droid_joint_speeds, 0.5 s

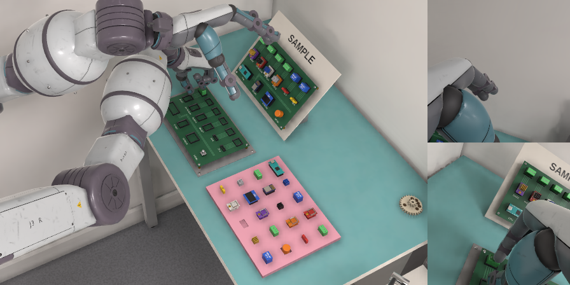R joints 56 0 -36 52 -4 -72 61, 905 -34 874, 3 3 -100, 88 -48 1, 5, tips 21 39 153, 24 76 154, 8 54 93. L joints 62 -1 -50 97 15 -70 83, 709 -326 1267, 21 -72 -66, -97 -10 -21, 119, tips 21 14 152, 30 -130 154, 6 -130 154. Torso joints 568. Base. Camera 35 -747 1988, 51 38 -77, 60 -80 0

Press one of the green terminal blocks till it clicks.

[0.01, -0.01, 0.00, -0.07, -0.01, 0.05, 0.01, 0.95, 0.000, 0.000, 0.000, -0.002, 0.003, 0.001, 0.000, 0.000, 0.000, 0.01, 0.00, 0.00, -0.01, 0.00, 0.00, -0.01, 0.00, 0.000, 0.000, 0.000, 0.000, 0.000, 0.000, 0.000, 0.000, 0.000, -0.002, 0.000, 0.000, 0.000]
